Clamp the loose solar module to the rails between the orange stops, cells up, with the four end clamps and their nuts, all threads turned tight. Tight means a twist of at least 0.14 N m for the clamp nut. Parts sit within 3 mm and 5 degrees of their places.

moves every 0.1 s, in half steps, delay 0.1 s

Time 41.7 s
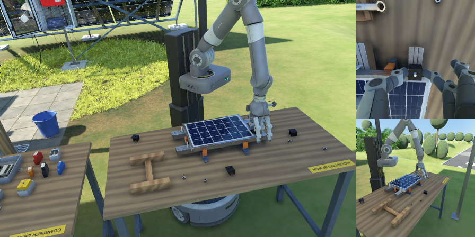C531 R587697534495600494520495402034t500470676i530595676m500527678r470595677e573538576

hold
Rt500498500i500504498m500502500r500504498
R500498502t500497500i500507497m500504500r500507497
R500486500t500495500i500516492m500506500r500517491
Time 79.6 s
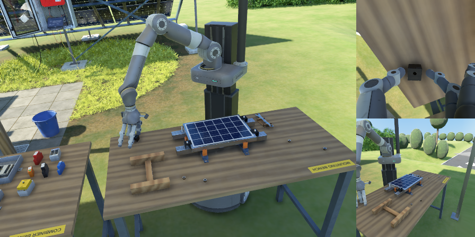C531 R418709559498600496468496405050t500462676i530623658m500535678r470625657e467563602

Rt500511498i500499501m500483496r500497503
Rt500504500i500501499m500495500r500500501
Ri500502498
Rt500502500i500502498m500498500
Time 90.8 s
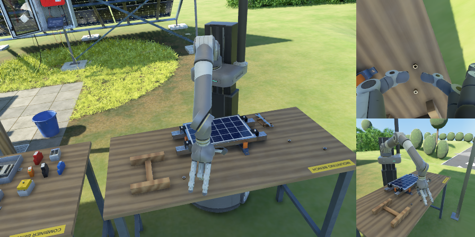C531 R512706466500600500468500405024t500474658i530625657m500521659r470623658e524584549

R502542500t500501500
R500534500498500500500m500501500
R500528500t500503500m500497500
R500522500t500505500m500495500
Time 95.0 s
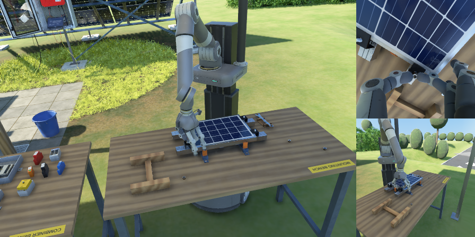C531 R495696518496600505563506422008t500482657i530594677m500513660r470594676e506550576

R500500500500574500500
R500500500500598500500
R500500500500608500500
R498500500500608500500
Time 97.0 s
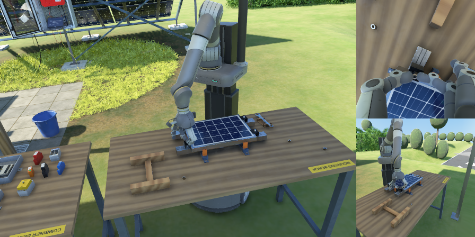C531 R494697519503600494450506586007t500482657i530594677m500513660r470594676e534550568

R500500500500498500500t500502499m500495498
R500500500502492501500t500501500m500499500
R500500500505486503500t500499500m500501500
R501500498507478504500t500497500m500502500
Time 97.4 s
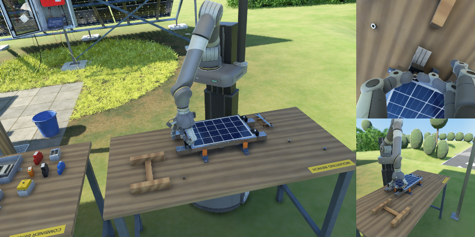C531 R494696519503600495448505585008t500482657i530594677m500513660r470594676e534551568

R503502497507462504500t500496500m500503500
R501502498503430503500t500497500
R500502500500404502500t500499500i500502499m500502499r500502499
R498500500500394500500t500501500
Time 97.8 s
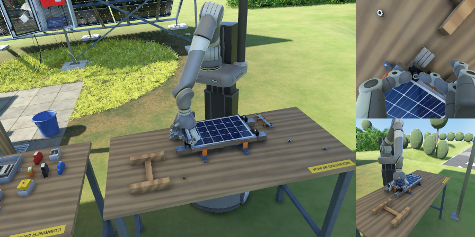C531 R494697518500600500423500564015t500479658i530594677m500517661r470594676e533551568

R500498500500394500500m500501499
R500498500500394500500i500503499m500501500r500503499
R500500500500396500500i500515492r500515492
R500500500500404500500i500519489r500520489
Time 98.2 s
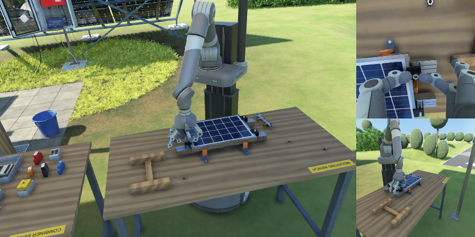C531 R494697518500600500401500487015t500479657i530596676m500518660r470596675e524549571

R504500499500420500500i500516490
R517500494500456500500i500514490r500513491
R523500493i500511491r500510492
R513500501
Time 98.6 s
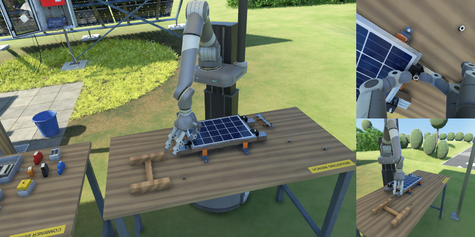C531 R496697518500600499423499436015t500479657i530615665m500518660r470616664e519548573

R497502513
R485500522
R482500529
R489500531m500496499
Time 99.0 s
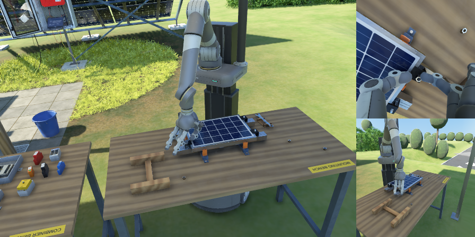C531 R496697519500600500424499435019t500479657i530623658m500522661r470623658e519548573

R491500523m500495498
R474500494m500494498
R463500472
R483500473m500499500r500501499
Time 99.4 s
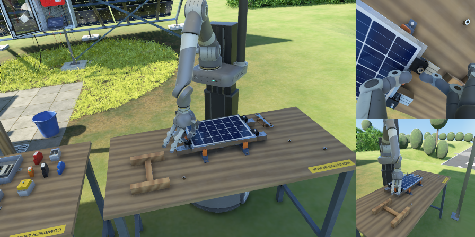C531 R492697522500600499423499436015t500479657i530623658m500518660r470623658e516547575

R512500483i500501499m500501500
R526498478r500501499
R523500468500500500500
R512500462t500502500
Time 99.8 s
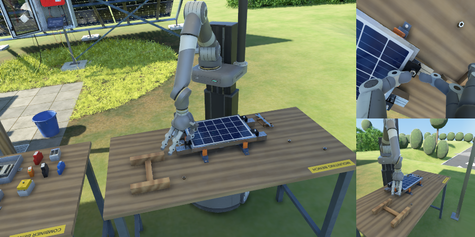C531 R493697517500600500423500436017t500477658i530624657m500518660r470624657e517550572

R506500474
R522500507t500503499
R534500531
R515498529
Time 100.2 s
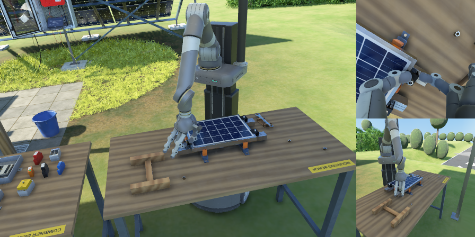C531 R496697514500600500423500436015t500479658i530624657m500518660r470624657e519550571

R488500519t500499500
R478502520t500499500m500501500
R479502532
R488500536m500498500
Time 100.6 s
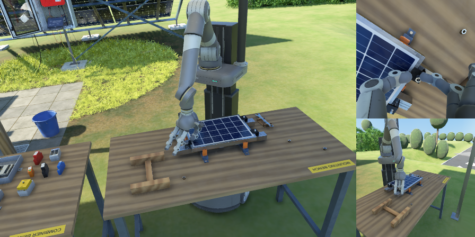C531 R496697518500600500424500436018t500479658i530624657m500521660r470624657e519548573

R491500523m500496499
R473500492m500495499
R463500472m500497499
R483500473m500499500
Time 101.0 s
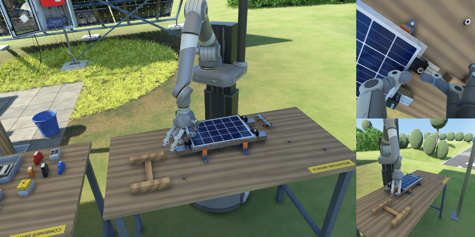C531 R492697522500600500423500436017t500479658i530624657m500519660r470624657e516547575

R512500483m500501500
R526498478t500501500m500501500
R525498467
R514500462
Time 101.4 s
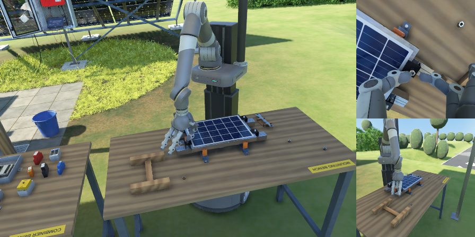C531 R492697518500600500423501436018t500477658i530624657m500518660r470624657e516550572

R509500475t500504499
R522500507
R532500532
R515500529t500501500
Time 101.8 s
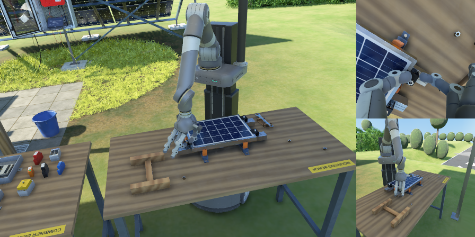C531 R497697515500600500423500436015t500480658i530624657m500519660r470624657e520549572

R490500519t500499500
R478500520
R476500530
R486500536
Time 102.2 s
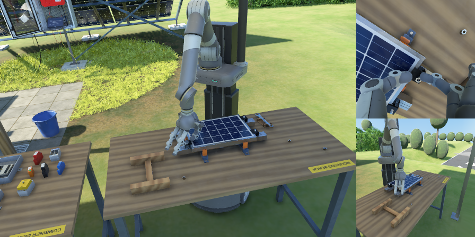C531 R496697519500600500423500436019t500480658i530624657m500522661r470624657e518547574

R491502523m500496499
R474500494m500495498
R465500471m500497499
R483500473m500499500
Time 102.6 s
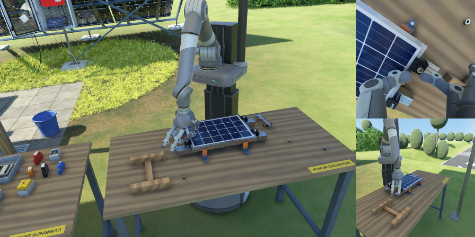C531 R491697521500600500423500436015t500479658i530624657m500518660r470624657e515548574

R512500483m500501500
R524498478
R527500473m500501500
R518500490
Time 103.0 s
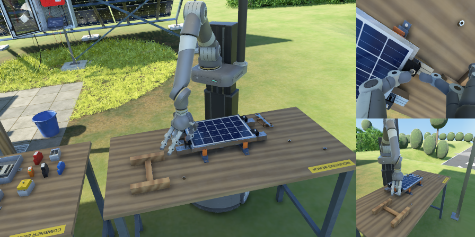C531 R493697517500600500423500436018t500477659i530624657m500518660r470624657e517550572

R507500511t500503499
R499500515t500503499
R499500506t500501500
hold
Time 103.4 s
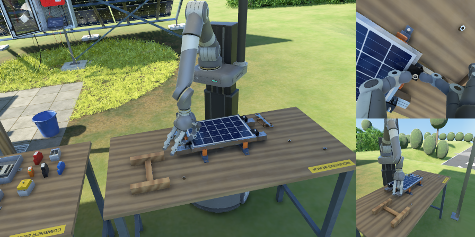C531 R494697518500600500423500436016t500479658i530624657m500518660r470624657e518549573

hold
R513500495
R524500490
R518500498
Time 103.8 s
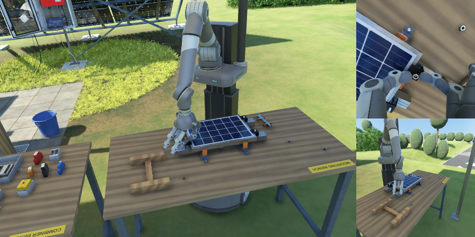C531 R495697518500600500423500436016t500479658i530624657m500518660r470624657e518549573

R500500510
R486500520
R482500527m500499500
R487500534
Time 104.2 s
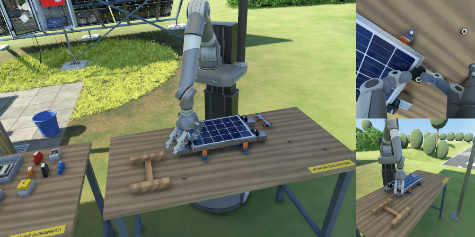C531 R496697519500600500423500436019t500479658i530624657m500522661r470624657e518548574

R492500529m500495499
R478500501
R463500474m500495498
R479502472m500499499
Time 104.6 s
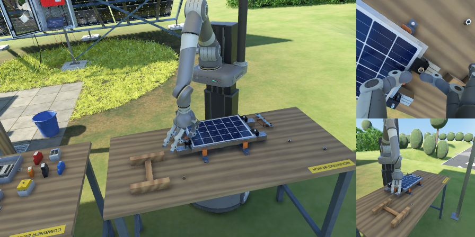C531 R493697523500600500423500436016t500479658i530624657m500519660r470624657e516547575

R508500482m500501500
R524498480
R525500467
R516500461
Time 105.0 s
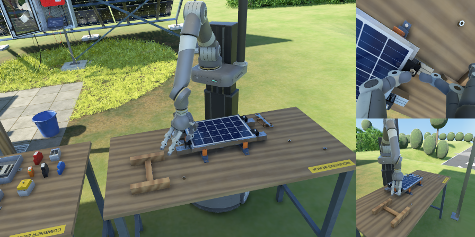C531 R492697518500600500423501436017t500478659i530624657m500518660r470624657e516549573

R508500471t500503499
R519500502
R535500529t500502499
R519498530
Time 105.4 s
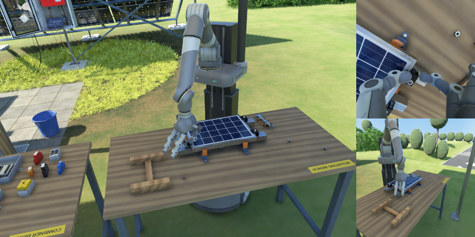C531 R496697514500600500423500436016t500479658i530624657m500518660r470624657e519551571

R493498522t500500499
R478500520t500499500
R478504528
R484502537
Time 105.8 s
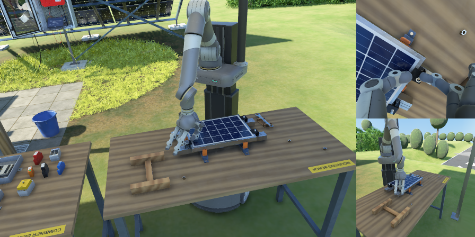C531 R496697519500600500424500436018t500479657i530624657m500521661r470624657e518548574

R492500529m500496499
R480502501m500495498
R463502474
R479500470m500499499
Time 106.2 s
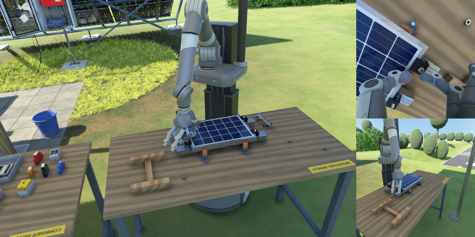C531 R493697523500600500423500436017t500479658i530624657m500519660r470624657e517547575

R506500482m500501500
R522498480t500501500
R527498467
R516500461
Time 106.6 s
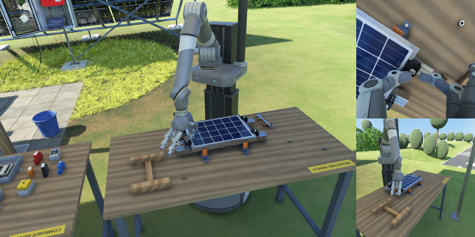C531 R492697518500600500423501436018t500477659i530624657m500518660r470624657e516549573

R506502472t500503499
R517500502t500504499
R536500531t500502499
R522498532
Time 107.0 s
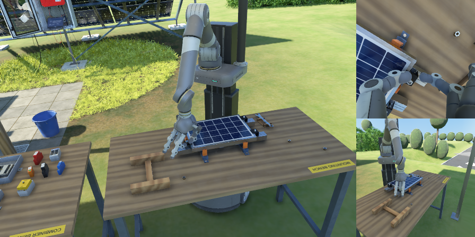C531 R496697514500600500423500436016t500479658i530624657m500519660r470624657e519551571

R494498520t500499500
R477500518
R476502528
R482502537m500498500
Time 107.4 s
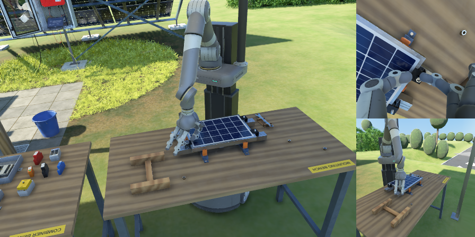C531 R497697518500600499424500435017t500480658i530624657m500520660r470624657e519548573

R492502529m500496500
R480502501m500495499
R463500474
R477500471m500499500
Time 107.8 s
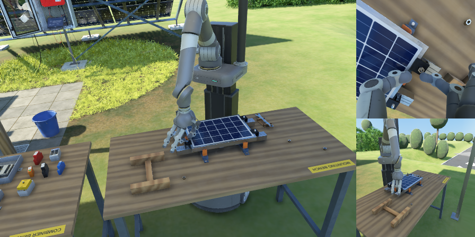C531 R492697522500600500423500436015t500479658i530624657m500518660r470624657e515548574

R508500480m500501500
R524500480
R528500471t500497500m500504500
R521500483
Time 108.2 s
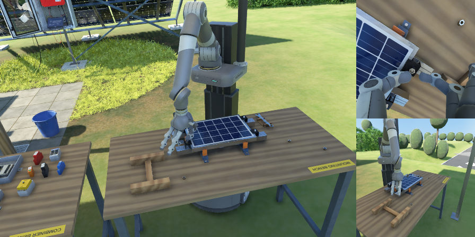C531 R493697518500600500423500436018t500477658i530624657m500518660r470624657e517550572

R509500510t500498500
R502500518t500499500
R500498508
R500500500
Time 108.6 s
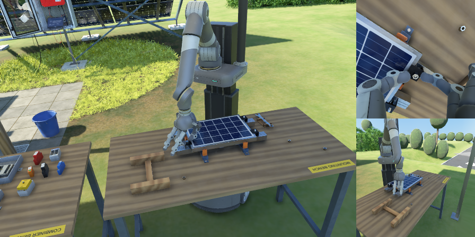C531 R495697518500600500423500436022t500476658i530624657m500521660r470624657e518549573

hold
R498500500500496500500t500505500m500496500
R498502500500482500500t500506500m500495500
R498504500500468500500m500495500
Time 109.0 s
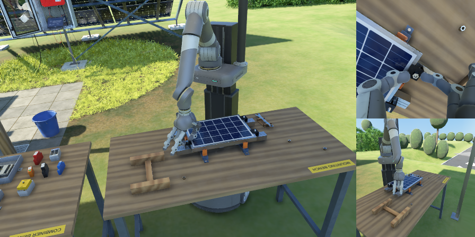C531 R494697518500600500424500435022t500476658i530624657m500521660r470624657e518549573

R498502500500468500500t500504500m500495500
R500500500500474500500t500503500m500495500
R500500500500490500500t500499500m500495500
R500500500500506500500m500499499
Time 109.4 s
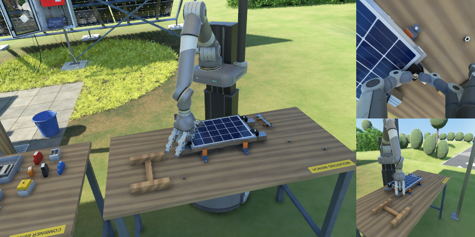C531 R494697518500600500441500419010t500481658i530624657m500515661r470624657e515549573

R500500500500516500500t500505496i500497503m500491494r500497503
R502500501500522500500t500512493i500494505m500482488r500494505
R502500501500536500500t500516490i500493506m500476484r500493506
R500500502500550500500t500514492i500492506r500492506
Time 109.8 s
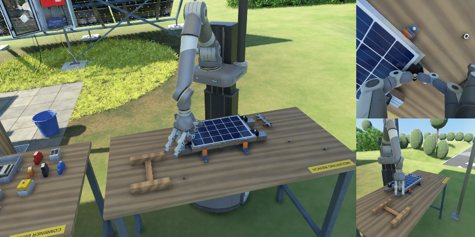C531 R494698518500600500433500426007t500483657i530622659m500513659r470622659e516549573

R500500502500558500500t500514492i500492506m500476485r500492506
R500500500500560500500i500492506r500492506e517502494
R500500500500560500500t500514492i500492505r500492505
R502500500500558500500i500492505r500492505
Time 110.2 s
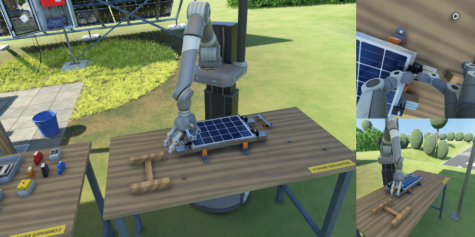C531 R494697518500600500409500460007t500483657i530613666m500513659r470613666e520549572

R502500500500558502500i500492505r500492505
R500502500500556502500t500511494i500495503m500481489r500495503
R500502502500540500500t500504498i500501499m500493496r500501499
R500502502500522500500t500499500i500505497m500500499r500505497
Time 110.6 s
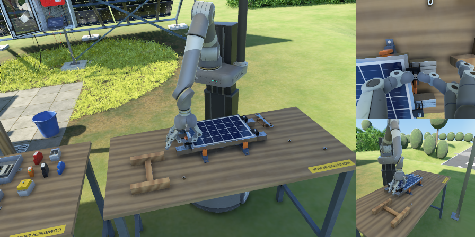C531 R494697518499600500400499502007t500483657i530604672m500514660r470604672e525550570

Rt500498500m500502499
Rt500496500m500503499
Rt500495500m500504500
Rt500492501i500508495m500507500r500508495
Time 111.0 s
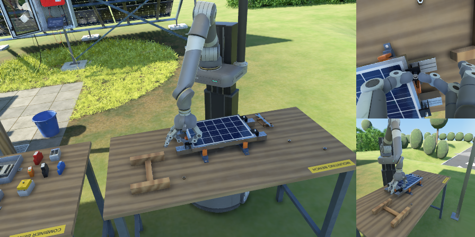C531 R494697518500600500401500512011t500482657i530609669m500516660r470609669e526550570

R500500500500500500500t500495501i500511492m500507501r500511492
Ri500512491m500504500r500512491
R500498500i500508493r500506495
R498486500i500506495r500508493
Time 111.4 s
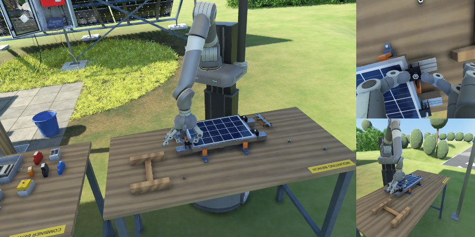C531 R494697518500600500401500512024t500475658i530620661m500523660r470618663e527550570

R500468500r500505496
R498446492498504500500i500502498r500504496
R497434478492510502500r500502498
R494454446484518504500
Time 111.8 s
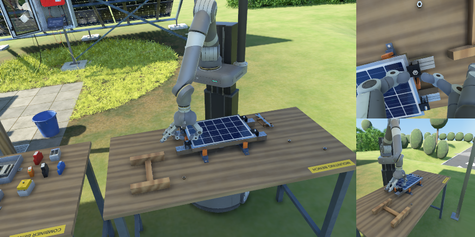C531 R494689517499600498401499515024t500475658i530624658m500523660r470624658e529544575

R489486418479524505500
R487520400484524504500
R486542396494522499500
R486554405505520495500
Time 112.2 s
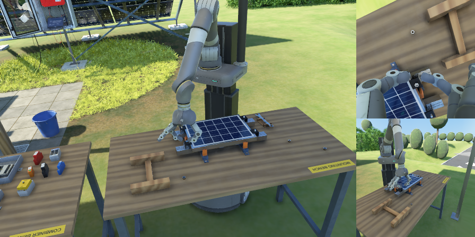C531 R492686501496599488404499529024t500475658i530624657m500523660r470625657e530548571

R486556413513520493500
R486554421513516495500
R488548431511512495500
R492536447507510496500
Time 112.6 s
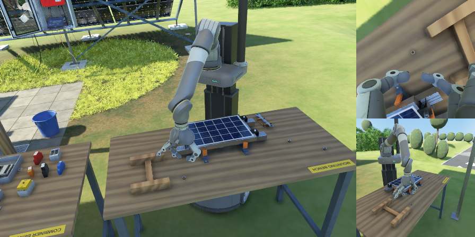C531 R489699480499600498410500544024t500475658i530624657m500523660r470625657e527577552

R494522464501506498500
R497510480498502500500
R501502494498502500500
hold
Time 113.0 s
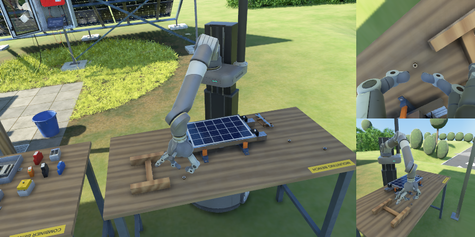C531 R488704473500600500412500547024t500475658i530624657m500523660r470625657e526584549

hold
R498516499
R498534499
R498546500
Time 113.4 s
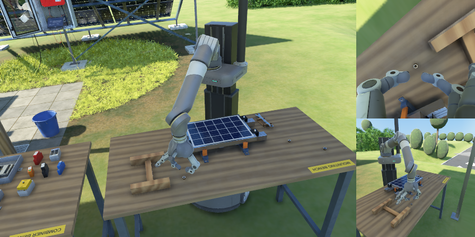C531 R488706473500600500412500548024t500475658i530624657m500523660r470625657e525587548

R500544500
R500534500
R500526500t500504500m500496500
R500520500t500505500m500495500
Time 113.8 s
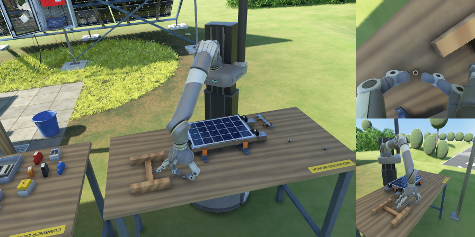C531 R488714473500600500412500548024t500475658i530624657m500523660r470625657e525591547

R500516500
R500510500t500504500m500495500
Rt500503500m500495500
Rt500503500
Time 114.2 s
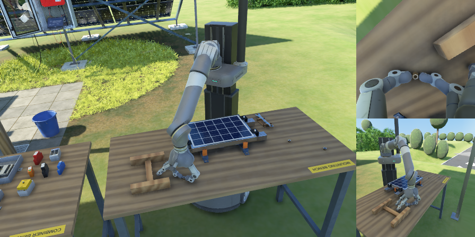C531 R488717473500600500412500548015t500479658i530624657m500518660r470625657e524594547

Rt500503500m500495500
Rt500499500m500499500
Rt500501499i500498502m500497498r500497502
R498500500t500502498i500493506m500494497r500493506
R500488500t500504498m500494497r500493506
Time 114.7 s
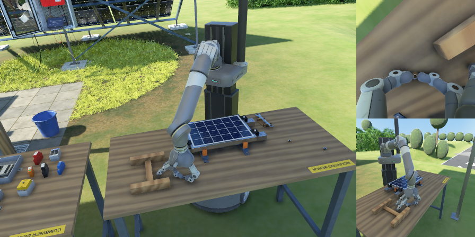C531 R488717473500600500412500548010t500481658i530624657m500514660r470624657e524594547

R500470502498496500500t500505498i500492506m500493497r500492506
R500446510497486503500i500492506r500492506
R499432521493474504500i500492506r500492506
R500428537487462507500i500492505m500493497r500492505
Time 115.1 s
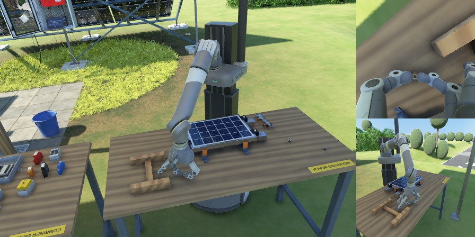C531 R487711474499600498410500544008t500482658i530615664m500513659r470615665e525587548

R500432551484456510500i500492505r500492505
R502436561482454512500i500492505r500492505
R502444569481450515500i500492505r500492505
R501450576482448519500i500492505r500492505
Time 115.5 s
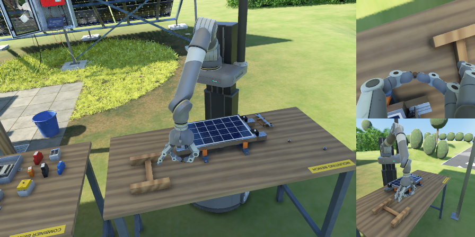C531 R488695485494598483400495509008t500482658i530605671m500513659r470605671e524557564

R501452590485442522500
R502456604491436525500
R500462615502432524500
R501472617515430521500
